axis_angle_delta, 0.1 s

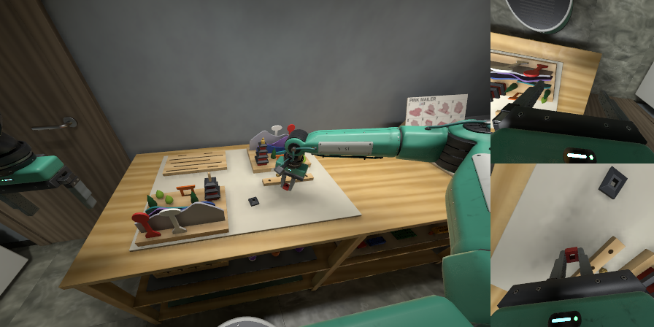R 573 -258 65, 0 1 -100, 66 76 0, 23. L 431 364 255, 0 0 -100, 0 100 0, 110. Base. Head -9 39. Camera 139 -13 566, 76 -12 -63, -16 -99 0

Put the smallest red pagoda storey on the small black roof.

right position: 0.3 4.3 2.9; rotation: -0.01 0.01 1.00 5.9; gripper: 1.1
left position: 0.0 0.0 0.0
